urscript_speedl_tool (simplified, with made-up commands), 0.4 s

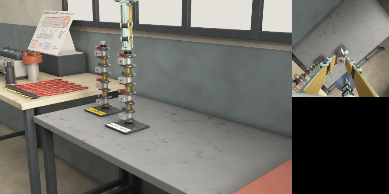R -75 157 1425, 0 100 0, -13 0 -99, 44. Camera 1227, 0 26 97, 100 1 0

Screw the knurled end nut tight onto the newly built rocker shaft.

speedl(in_tool([0.000, 0.000, 0.000, 0.00, 0.00, -0.02]), a=5)
rq_move(221)
